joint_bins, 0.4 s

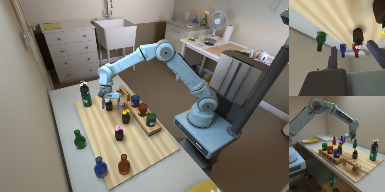R joints 42 42 16 80 5 66 50, 616 -249 153, 31 38 -87, -91 40 -15, 68. Torso joints 442. Base. Camera 790 405 762, -44 -65 -62, -85 52 6

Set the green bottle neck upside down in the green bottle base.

133 159 143 95 164 135 133 242 128 128 128 128
